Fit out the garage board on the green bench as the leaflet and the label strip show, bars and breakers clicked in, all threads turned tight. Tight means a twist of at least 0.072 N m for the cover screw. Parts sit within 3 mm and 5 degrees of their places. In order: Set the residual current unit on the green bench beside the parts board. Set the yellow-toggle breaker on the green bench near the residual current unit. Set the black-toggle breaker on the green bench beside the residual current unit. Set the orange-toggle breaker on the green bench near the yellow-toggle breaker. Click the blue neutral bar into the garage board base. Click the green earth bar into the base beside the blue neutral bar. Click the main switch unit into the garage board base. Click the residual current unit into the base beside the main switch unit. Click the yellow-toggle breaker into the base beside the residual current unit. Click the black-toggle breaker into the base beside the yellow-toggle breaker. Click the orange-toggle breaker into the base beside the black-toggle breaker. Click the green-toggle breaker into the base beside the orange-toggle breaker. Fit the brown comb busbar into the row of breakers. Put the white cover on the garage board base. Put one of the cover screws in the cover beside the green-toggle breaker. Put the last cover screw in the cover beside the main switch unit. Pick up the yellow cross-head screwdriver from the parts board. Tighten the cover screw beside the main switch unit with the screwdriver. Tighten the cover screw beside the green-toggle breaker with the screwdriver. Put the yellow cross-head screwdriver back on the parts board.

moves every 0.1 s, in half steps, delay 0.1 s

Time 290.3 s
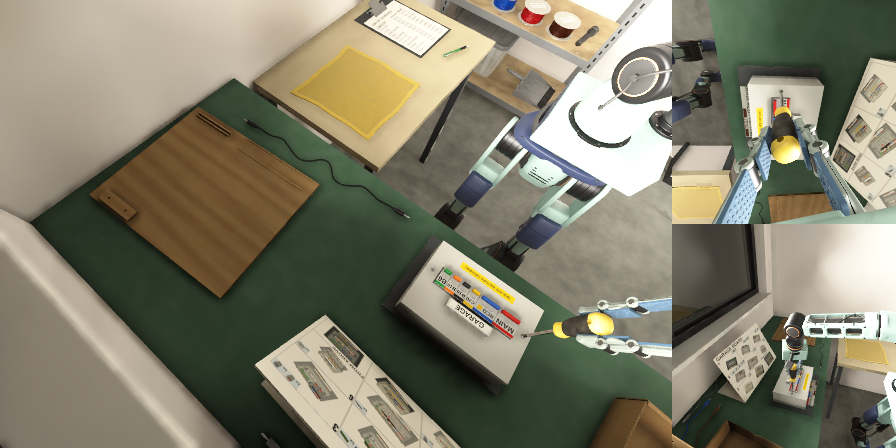C565 R609622263478597513456502410032e683543320

hold
hold
hold
R498494503502496501500
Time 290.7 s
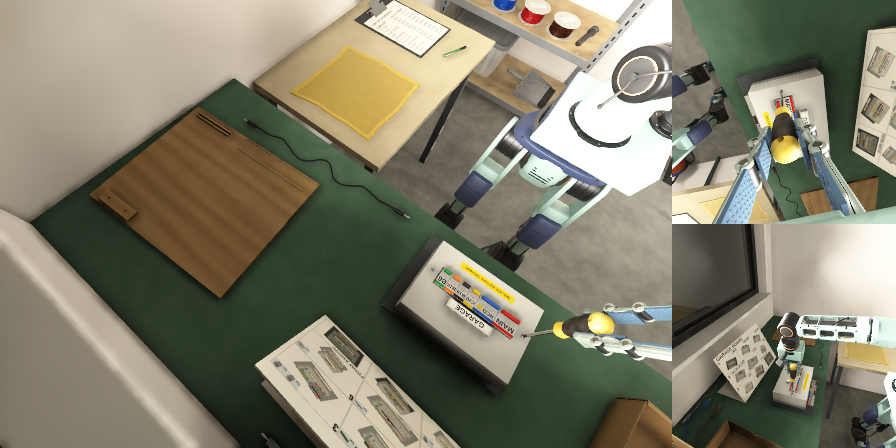C565 R609622263480597516440501420032e681546316

R500478504502486501500
R500450504502476501500
R498434506501468498500
R487442513502456494500
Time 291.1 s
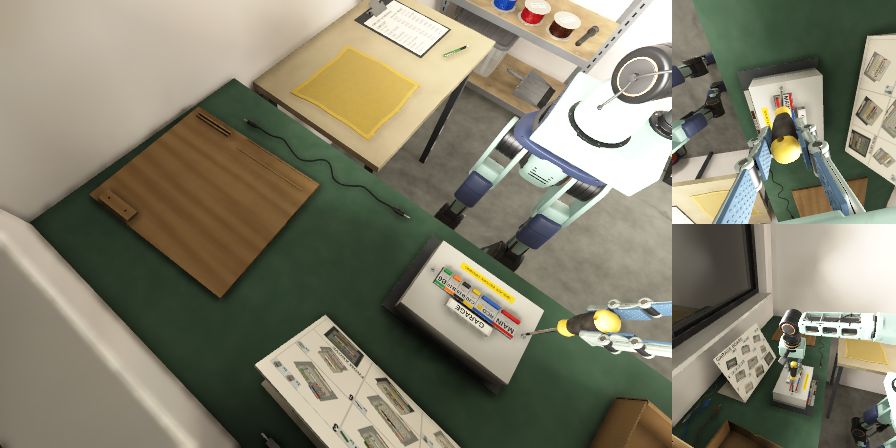C565 R609615264478596514450502413032e681541321

R473462523502446489500
R462480533501440487500e470462540
R459492535501436487500
R457498537500436488500
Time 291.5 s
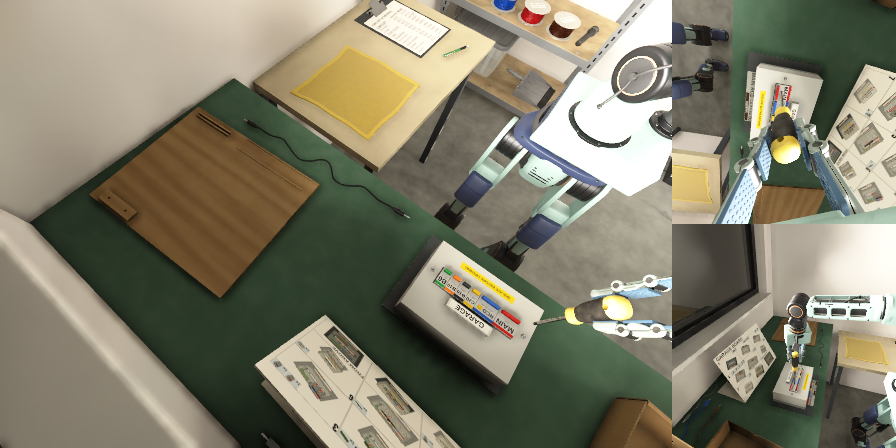C565 R604608268480598508484505401032e677534328

R457498537500434488500
R457498537499434490500
R456498536498436492500
R456496536497434493500
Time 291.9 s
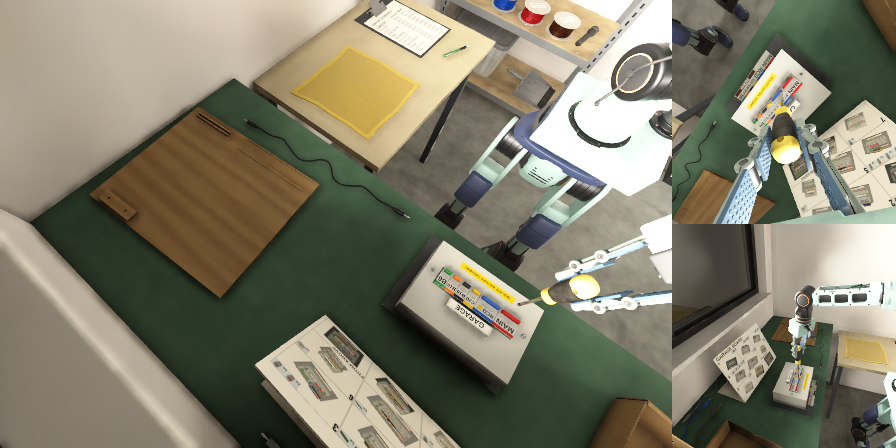C565 R593607277487599499538504408032e665527338

R457496537496434495500
R457496537495434497500
R457498537495436497500
R456498536492434497500
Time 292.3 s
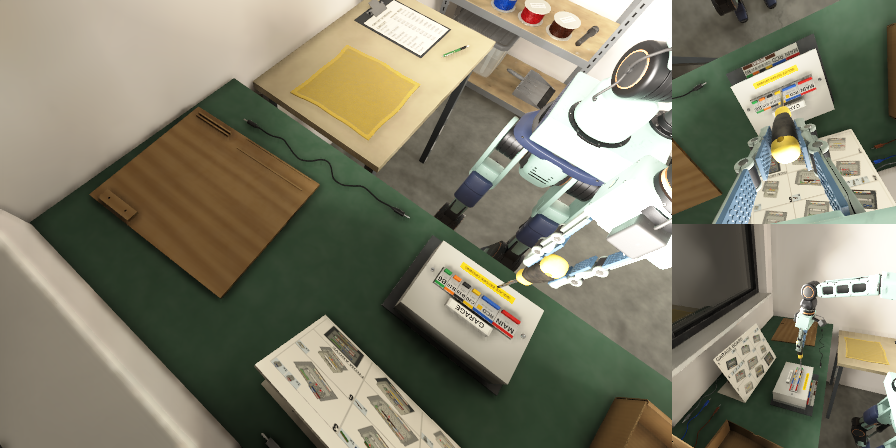C565 R585606284493599492573500432032e659524343

R456498536491434499500e465498518
R457496537490436501500e467500515
R459496535491436504500e464502515
R456498536490434505500e461504516
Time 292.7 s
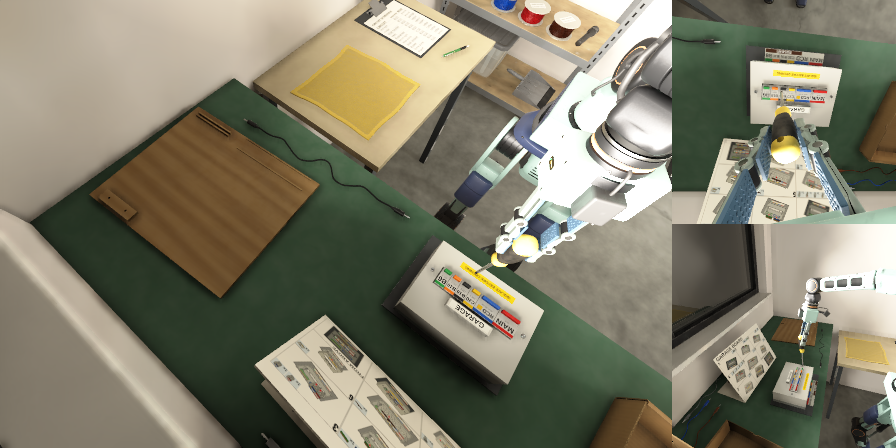C565 R574606293500599483598496480032e649524349

R456500536487436506500e461506513
R461504532487444506500
R471514527490454505500
R483534515495472504500
